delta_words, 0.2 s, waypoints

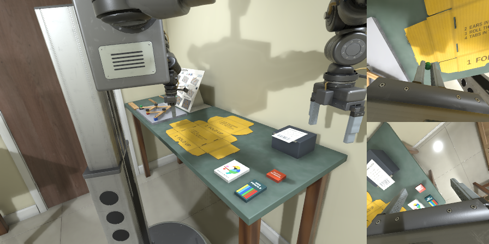R 380 261 488, 0 100 0, 13 0 -99, 110. L -93 387 1069, 0 100 0, -1 0 -100, 15. Base. Camera 1261, -4 38 92, 100 10 0

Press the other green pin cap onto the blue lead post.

R right 0 tipaway 0 L left 50 up 1 away 29 tipaway 0 close 15 B500500500
